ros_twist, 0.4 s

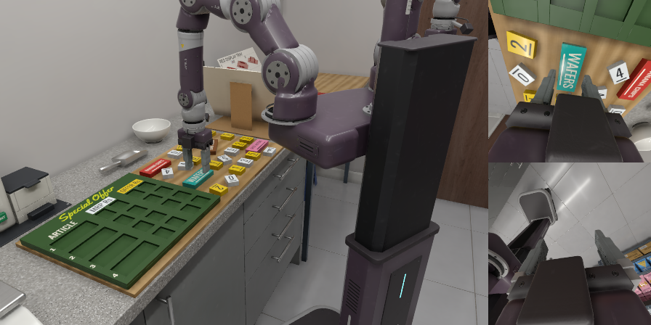R 96 -431 1223, 0 0 -100, 0 -100 0, 94. L 349 309 972, 0 0 -100, 86 51 0, 53. Base. Camera -610 729 1493, 76 -47 -44, -53 -85 -2

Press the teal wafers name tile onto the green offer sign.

right_twist: {linear: {x: 0.000, y: 0.000, z: 0.000}, angular: {x: 0.00, y: 0.00, z: 0.00}}
right_gripper: {position: 0.094}
left_twist: {linear: {x: -0.002, y: 0.001, z: -0.062}, angular: {x: 0.00, y: 0.00, z: -0.02}}
left_gripper: {position: 0.053}
cmd_vel: {linear: {x: 0.000, y: 0.000}, angular: {z: 0.000}}
